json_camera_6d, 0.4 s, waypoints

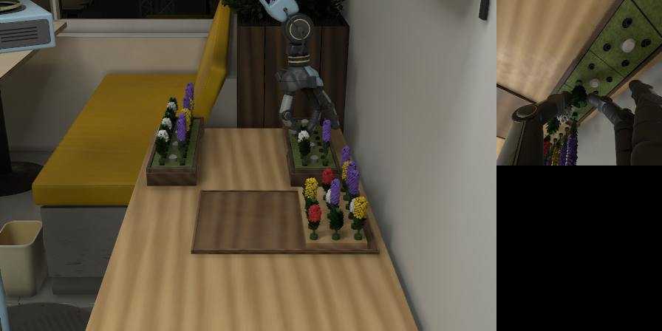R 154 -107 1925, 7 96 28, 84 -21 50, 26, tips 0 -26 175, 30 96 176, 0 23 177, -30 95 176. Base. Camera 780, 0 -92 -39
{"arm": {"position": [0.154, -0.107, 1.925], "rotation": [-0.542, -0.198, 0.817, 0.837, -0.213, 0.504], "gripper": 0.026, "thumb": [0.000, -0.026, 0.175], "index": [0.030, 0.096, 0.176], "middle": [0.000, 0.023, 0.177], "ring": [-0.030, 0.095, 0.176]}, "base": [0.000, 0.000, 0.000]}

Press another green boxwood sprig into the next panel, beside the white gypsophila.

{"arm": {"position": [0.154, -0.108, 1.925], "rotation": [-0.543, -0.198, 0.816, 0.837, -0.206, 0.507], "gripper": 0.014, "thumb": [0.000, -0.017, 0.173], "index": [0.030, 0.096, 0.176], "middle": [0.000, 0.010, 0.173], "ring": [-0.030, 0.095, 0.176]}, "base": [0.000, 0.000, 0.000]}
